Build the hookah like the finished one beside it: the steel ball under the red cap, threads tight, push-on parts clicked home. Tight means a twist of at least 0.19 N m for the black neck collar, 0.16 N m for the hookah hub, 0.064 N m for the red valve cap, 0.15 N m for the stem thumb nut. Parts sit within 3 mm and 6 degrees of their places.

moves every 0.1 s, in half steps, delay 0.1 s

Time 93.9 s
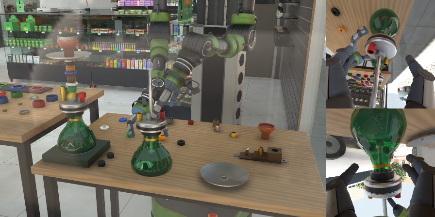C519 R488616534520547414597500523102t500440645i512561646m488559647e499542658 L503588516461590522465508407117t500568646i512433646m488434646e580541591

R496486520 L504498499500498500500
hold
hold
hold
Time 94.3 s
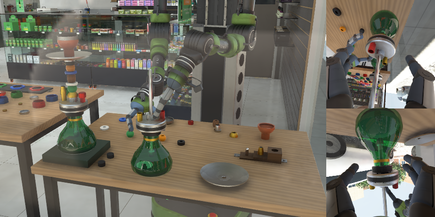C519 R488614537520547414597500523101t500440645i512558646m488558647e499543662 L503588515461590522466508406117t500568646i512434646m488434646e580541591

hold
R495494510502500499500 L508502506499494498500t500492500i500509500m500509500
R487486523504502501500 L520504510499484498500t500488500i500512500m500513500
R473470545511504503500 L539510516497466497500t500489500i500512500m500512500
R462456563518508504500 L558514523496450495500t500489499i500512500m500512500
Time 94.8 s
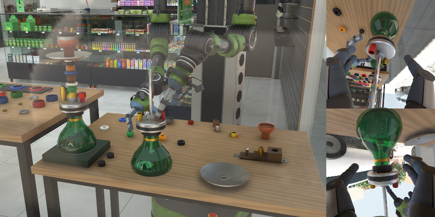C519 R486613539520549415597500523101t500440645i512558646m488558647e499543667 L505589516461590519471508405099t500559646i512442647m488443646e582542594

R450442584523510507500 L577520529497436492500t500489500i500512500m500513500
R444434597527510506500 L589524534497424491500t500489500i500512500m500513500
R440430604531510504500 L595528534498418488500t500488500i500512500m500512500
R440430604531510504500 L597530533498416488500t500488500i500512500m500512500
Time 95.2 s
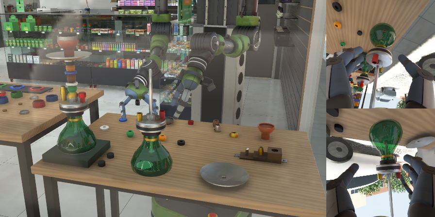C519 R476602555512562423599500516101t500440645i512558646m488558647e502542682 L520593521462592500515507401070t500545646i512458646m488459646e591543607

R444436599531510504500 L596534529501416489500t500488500i500512500m500512500
R451442588527508504500 L598538528501414489500t500488500i500512500m500512500
R461456568522506503500 L597544527503414491500t500488500i500512500m500512500
R473468547515504501500 L595546527503414491500t500496499i500503500m500503500
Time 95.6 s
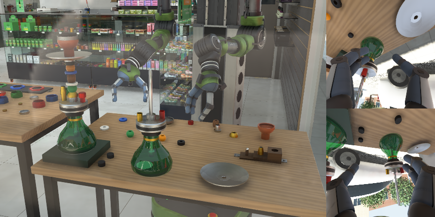C519 R468593569508573432599500511101t500440645i512558646m488558647e507540691 L535599525470594486556505417045t500532646i512470647m488470646e597542614

R484482527 L595546527506414492500t500482495i500514497m500513497
L595546527506414492500t500497500i500501500m500501500
L595544525508416491500t500484495i500513497m500513497
R501500502 L595544525508416493500t500503502i500498501m500498501
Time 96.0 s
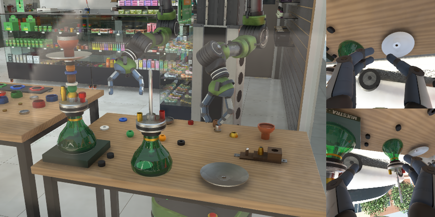C519 R465590574507576436599500510101t500440645i512558646m488558647e508539692 L551607529484596477589504455025t500521644i512478646m488479645e599542616

L593544526511416494500t500504502m500498501
L595544527511416496500
L595546527511416496500i500498501
L595546527509416497500t500501500
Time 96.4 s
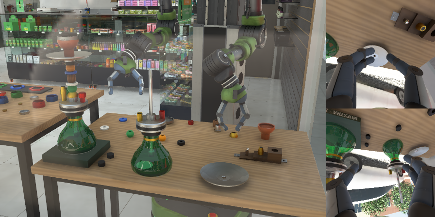C519 R465591574507577436599500510101t500440645i512558646m488558647e508539692 L568615533498597478600503503028t500523645i512478646m488478646e596542616

L595546527510416499500
L595544525511416501500
L588540523509422503500
L577534521509432503500
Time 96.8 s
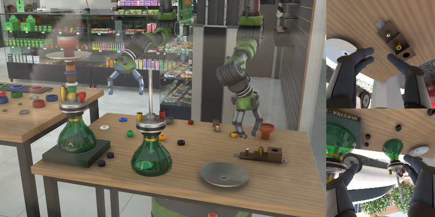C519 R465591574507577436599500510101t500440645i512558646m488558647e508539692 L586623538508599486583501555029t500524645i512477647m488478646e593543614

L556526517507450502500
L537516511504468501500
L521508506502482499500
L510504505
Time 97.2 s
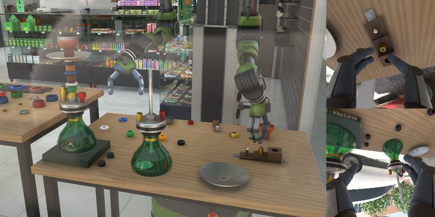C519 R465591574507577436599500510101t500440645i512558646m488558647e508539692 L593627540509599491569500573029t500524645i512477647m488478646e592543612

L505502503500496500500
hold
hold
hold
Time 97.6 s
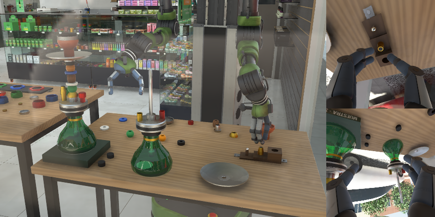C519 R465591574507577436599500510101t500440645i512558646m488558647e508539692 L594628540509599492566500575029t500524645i512477647m488478646e591543611

hold
L501506502
L501516504
L501532504
L501542504
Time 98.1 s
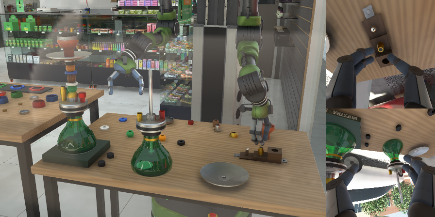C519 R465591574507577436599500510101t500440645i512558646m488558647e508539692 L594630540509599492567500575029t500524645i512477647m488478646e591543611

L501544504
L499538504
L499526503
L501516502
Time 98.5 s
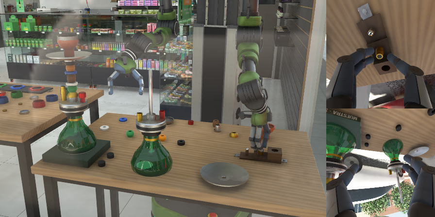C519 R465591574507577436599500510101t500440645i512558646m488558647e508539692 L594637541509599492567500575029t500524645i512477647m488478646e591543608

L501508502
hold
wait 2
Lt500496500i500504500m500504500
Li500505500
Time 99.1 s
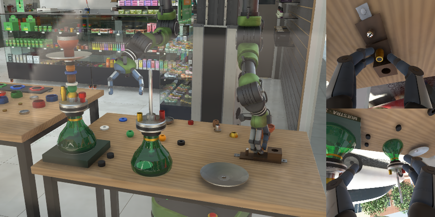C519 R465591574507577436599500510101t500440645i512558646m488558647e508539692 L594638541509599492567500575028t500523645i512478647m488478646e591543607

Lt500495500i500505500m500504500
Lt500495500i500505500m500504500
Lt500495500i500505500m500504500
Lt500495500i500505500m500504500
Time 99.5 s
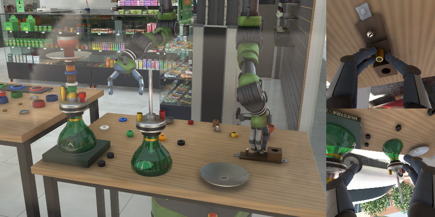C519 R465591574507577436599500510101t500440645i512558646m488558647e508539692 L594638541509599492567500575016t500517645i512484647m488483646e591543607

Lt500495500i500505500m500504500
Lt500501500i500501500m500504500
Lt500501500m500505500
Lt500497499i500503499m500501500
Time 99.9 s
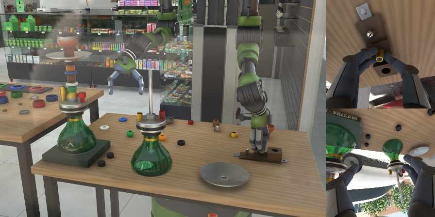C519 R465591574507577436599500510101t500440645i512558646m488558647e508539692 L594638541509599492567500575013t500517646i512486647m488487647e591543607

Lt500491497i500506498m500502499
Lt500489496i500507497m500503498
Lt500491497m500505498
hold
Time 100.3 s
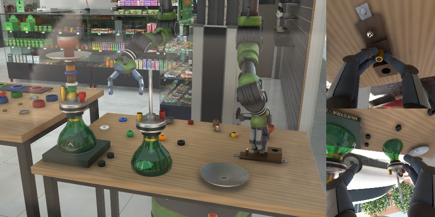C519 R465591574507577436599500510101t500440645i512558646m488558647e508539692 L594638541509599492567500575010t500513645i512486647m488486647e591543607

Lt500493498i500507498
Lm500506498
hold
hold
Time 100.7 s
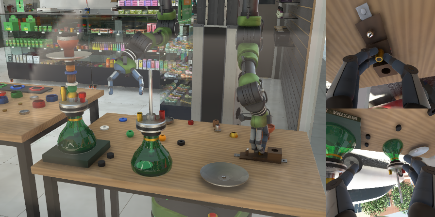C519 R465591574507577436599500510101t500440645i512558646m488558647e508539692 L594638541509599492567500575010t500514645i512486647m488486647e591543607

hold
hold
L500500500
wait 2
L501496502
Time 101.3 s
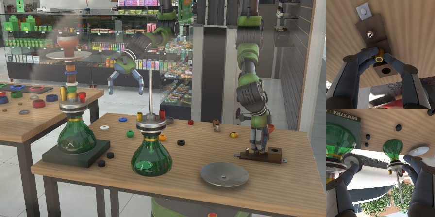C519 R465591574507577436599500510101t500440645i512558646m488558647e508539692 L594638541509599492567500575010t500514645i512486647m488486647e591543607

L501490502
L496476501499498503500
L488460502499496504500
L472448505497492509500
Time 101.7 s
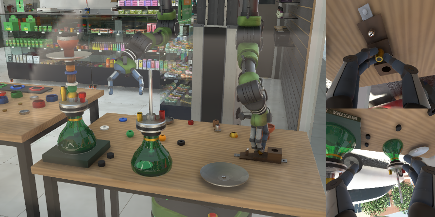C519 R465591574507577436599500510101t500440645i512558646m488558647e508539692 L593634541508599492565501576010t500514645i512486647m488486647e591543609

L455442504494486515500
L437446506494480521500
L424454506495472523500
L418470506497466522500t500492496i500508497m500507497
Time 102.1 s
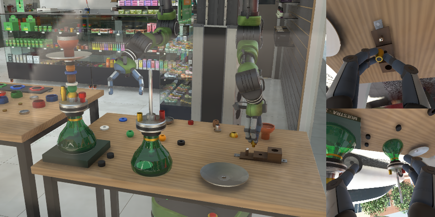C519 R465591574507576436599500510101t500440645i512558646m488558647e508539692 L584626541500599489557509582010t500514645i512486647m488486647e592543613

L415484505501462521500t500491496i500509497m500508497
L418498506504460518500t500490496
L417504504506458517500
L418506506507458515500
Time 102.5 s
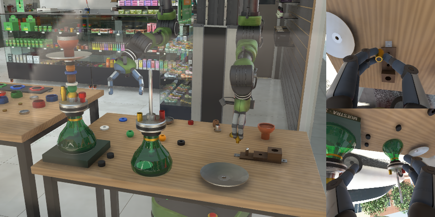C519 R465591574507577436599500510101t500440645i512558646m488558647e508539692 L568624542491599489532514594009t500513645i512487647m488487646e592543611

L418504508509458514500
L415496509508458510500
L409486511508458506500
L399470514509458503500
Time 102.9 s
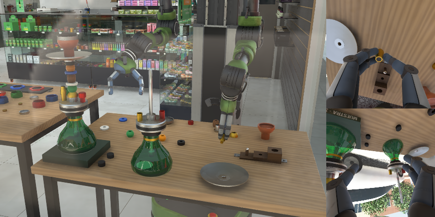C519 R465591574507577436599500510101t500440645i512558646m488558647e508539692 L555624543489599490511511599009t500513645i512487647m488487646e591543608

L392460517513458500500
L386452517513460500500
L380450514515462499500
L377448511515464501500
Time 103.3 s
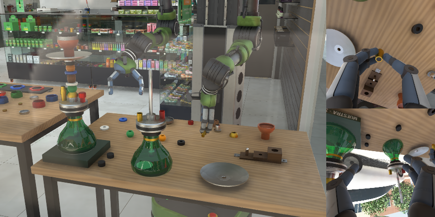C519 R465591574507577436599500510101t500440645i512558646m488558647e508539692 L536617546492600495487504599009t500513645i512487647m488487646e588543603

L375448510516464503500
L375448510514464504500
L375448510515464506500
L376446508513466506500
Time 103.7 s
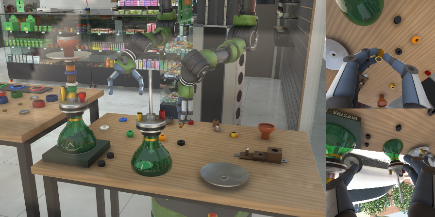C519 R465591574507577436599500510101t500440645i512558646m488558647e508539692 L512608548491600503464494593009t500513645i512487647m488487646e581542595

L379442502512468504500
L386438492506470500500
L394432478502474493500
L405424462497480484500t500493498i500508497
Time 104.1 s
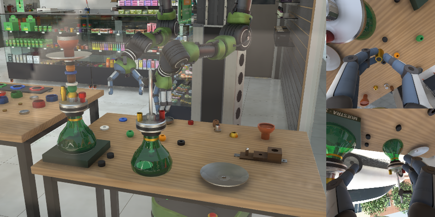C519 R465591574507577436599500510101t500440645i512558646m488558647e508539692 L492597546492600504449492585009t500513645i512487647m488487646e571539588

L413418449494484477500t500494498i500507497m500506497
L422424435493490473500
L430434422496494474500i500506498
L448454414502500480500
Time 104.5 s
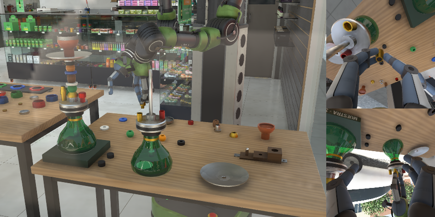C519 R465591574507577436599500510101t500440645i512558646m488558647e508539692 L479585535507600502443503582010t500514645i512487647m488487646e554530576

L470470409506502487500
L501484415507502496500
L524492427506502500500t500492497i500507497
L534496449t500493498i500506498
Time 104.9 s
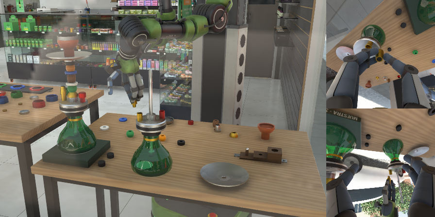C519 R465591574507577436599500510101t500440645i512558646m488558647e508539693 L478583522511599505444502583010t500514645i512487647m488487646e545519563

L532498468503500501500
L523498486
Lm500505498
L506498500
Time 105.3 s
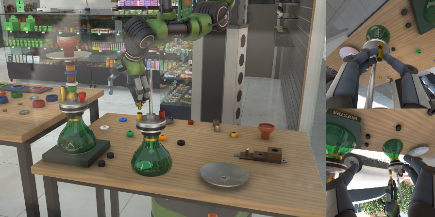C519 R465591574507576436599500510101t500440645i512558646m488558647e508539693 L482583518510599507444500583010t500514646i512487647m488487646e546518561

hold
hold
L503498501
hold
L503498501
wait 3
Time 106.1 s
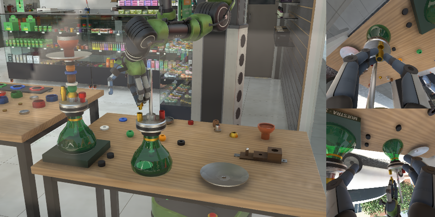C519 R465591574507576436599500510101t500440645i512558646m488558647e508539693 L482583517510599507444500583010t500514646i512487647m488487646e547519561

hold
L503498501
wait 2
L501500504499502503500t500486494i500512495m500511496
L501504504497502505500t500477488i500519492m500518493
L499512504498502507500t500473484i500523489m500522490
L499520504498500507500
L501524504t500475486i500523489
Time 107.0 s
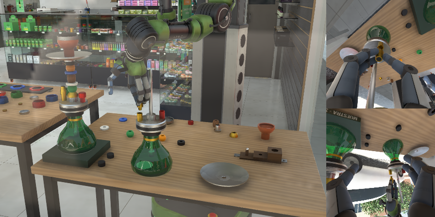C519 R465591574507576436599500510101t500440645i512558646m488558647e508539693 L482584518508600506445500584007t500512644i512487647m488487646e548520562

L501526502
L503526501
L503526501t500474485i500525488m500523489
L503524501t500476486i500523488m500522489
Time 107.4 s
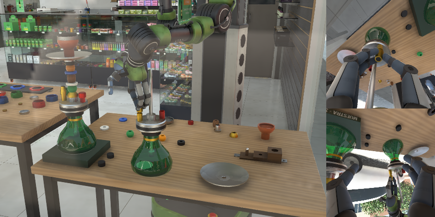C519 R465591574507577436599500510101t500440645i512558646m488558647e508539693 L482589518506600505445499583007t500511644i512487647m488487646e548520562

L503526503t500472483i500526486m500525487
L503526503t500469480i500529484m500527485
L503526503t500465476i500531483m500529484
Lm500529485
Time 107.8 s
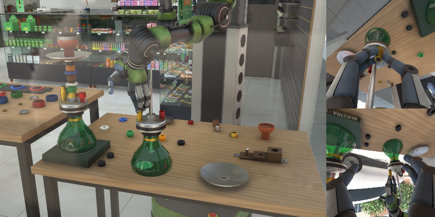C519 R465590574507576436599500510101t500440645i512558646m488558647e508539692 L482589518506600504445500583007t500511643i512487646m488487645e547519561

L503522503t500466477
L503516503
L503510503
L503504503
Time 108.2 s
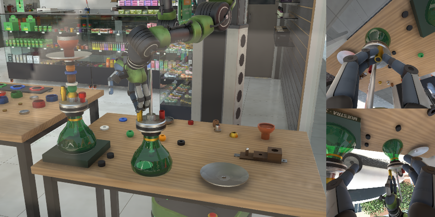C519 R465591574507576436599500510101t500440645i512558646m488558647e508539692 L482589518506600504445500583006t500511643i512487646m488487645e547519561

L503500503
L503500503
hold
hold
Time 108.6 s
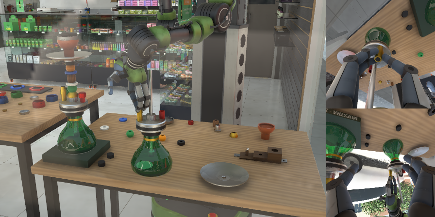C519 R465591574507576436599500510101t500440645i512558646m488558647e508539692 L482589518506600505445499583006t500510643i512487646m488487646e547520562

Lt500468479i500530484m500528486
L503500503500502500500t500473484i500526487m500524489
L503496503t500478488i500521490m500520491
L503492503500500500500t500483492i500517493m500515494
L501488504t500489496i500512496m500510497
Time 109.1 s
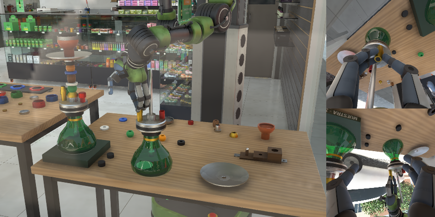C519 R465591574507577436599500510101t500440645i512558646m488558647e508539693 L482589518507600505445500584007t500511643i512487647m488487646e548520562

L501484504t500495499i500507498m500505499
Lt500498500i500504499m500502500
Lt500498500i500503499
Lm500502499
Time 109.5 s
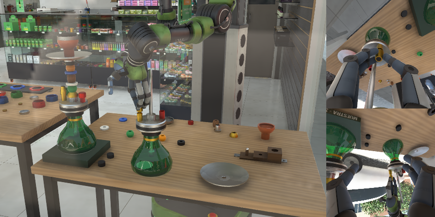C519 R465591574507576436599500510101t500440645i512558646m488558647e508539693 L482587518506600505445499584010t500514645i512487647m488486647e548520562

hold
L502498499t500497499
Lt500498499i500502499m500501500
hold
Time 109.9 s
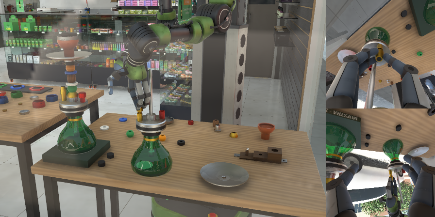C519 R465591574507577436599500510101t500440645i512558646m488558647e508539693 L482587518506600505445499584011t500514645i512486647m488486647e548520562

hold
Lt500495498i500504499m500503499
L501498502500502500500t500491497i500506498m500506498
L501492502t500490496i500507497m500507497
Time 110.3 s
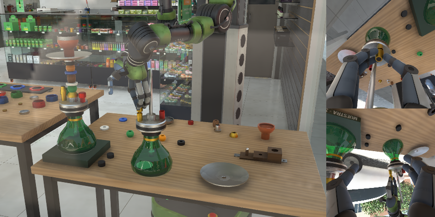C519 R465591574507576436599500510101t500440645i512558646m488558647e508539693 L482587518506600505445499584009t500513645i512486647m488485647e548520562

L501486502500500500500i500508497
L503482501t500493497i500507498
L503482501m500506498
hold
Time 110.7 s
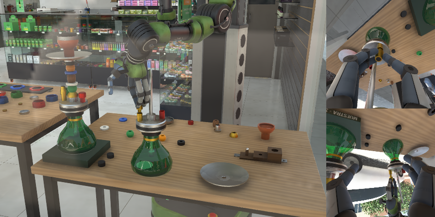C519 R465591574507576436599500510101t500440645i512558646m488558647e508539693 L482584518507600505445499584009t500512645i512486647m488486646e548520562

L503492501
hold
L501496502
hold
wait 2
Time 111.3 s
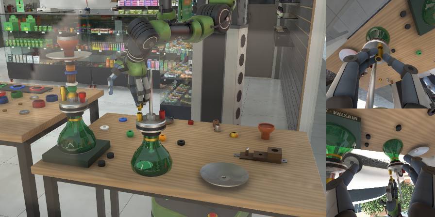C519 R465591574507576436599500510101t500440645i512558646m488558647e508539693 L482583518507600505445499584009t500512645i512486647m488486646e548520562

L501502502497500499500t500490496i500508497m500508497
L501508504495498497500t500482491i500515494m500515494
L501514504493498498500t500473484i500523489m500522490
L501520504493498498500m500523489
L501524504495500497500
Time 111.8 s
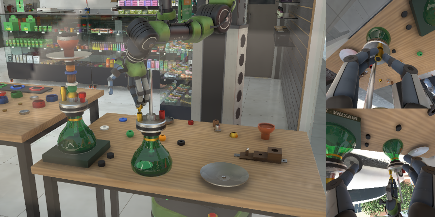C519 R465591574507577436599500510101t500440645i512558646m488558647e508539693 L482585518508600502445502583007t500510643i512487647m488486646e548521564

L501526502
L501526502t500476486
L501526502
L503528503t500473483i500526486m500526487
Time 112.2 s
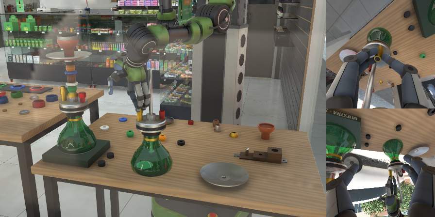C519 R465591574507576436599500510101t500440645i512558646m488558647e508539693 L481589518509600501445504583006t500510643i512487647m488486646e547520563

L505532503t500470480i500529485m500528486
L505532503t500467478i500532482m500530484
Lt500468478
hold
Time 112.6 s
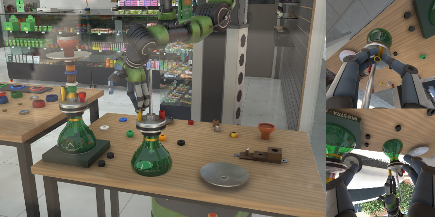C519 R465590575507576436599500510101t500440645i512558646m488558647e508539692 L481589518508600499445505583006t500509642i512487646m488486645e547520563

L505528503
L505518503
L505510503
L505504503
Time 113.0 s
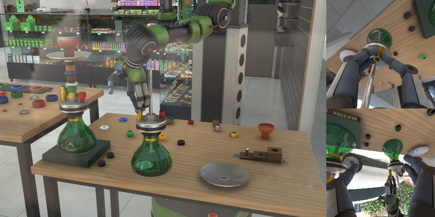C519 R465591574507576436599500510101t500440645i512558646m488558647e508539692 L481589518509600500445505583006t500509642i512487647m488486646e547520563

L505500503
L505500503
hold
L503502503
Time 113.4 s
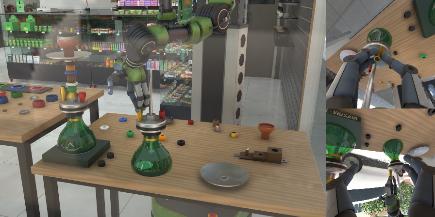C519 R465591574507576436599500510101t500440645i512558646m488558647e508539692 L481589518509600500445505583005t500509642i512487647m488486646e547521563

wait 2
Lt500472483i500528485m500527487
L503502503500498500500t500477487i500524488m500523490
L503498503t500482492i500519492m500518493
L503494503500500500500t500487495i500515494m500514495
L503488503t500493498i500510496m500509497
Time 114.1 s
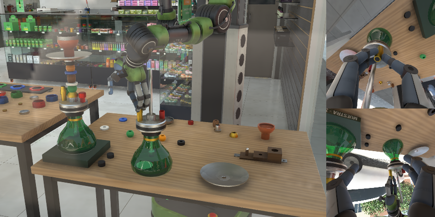C519 R465591574507576436599500510101t500440645i512558646m488558647e508539693 L482589518509600500444505583007t500510643i512487647m488486646e548521564

L503486501t500497500i500505498m500504499
L503486501t500498500i500503499m500502500
Lt500498500
hold
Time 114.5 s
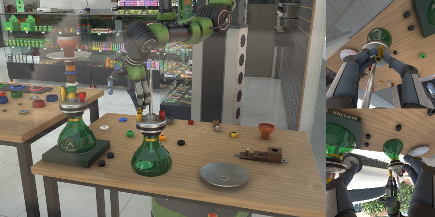C519 R465591574507577436599500510101t500440645i512558646m488558647e508539693 L482587518509600500445505583009t500513645i512487647m488485647e548521564

Li500502499
Lt500498499m500502499
hold
hold
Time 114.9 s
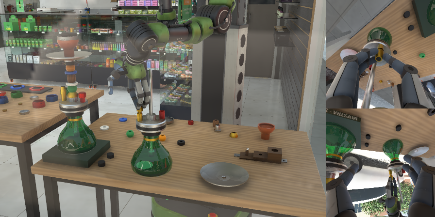C519 R465591574507577436599500510101t500440645i512558646m488558647e508539693 L482587518509600500445505583010t500513645i512486647m488485647e548521564

Lt500495498i500503499m500503499
L501498502500498500500t500491496i500505498m500505498
L501492502m500506498
L501486502500500500500i500506498
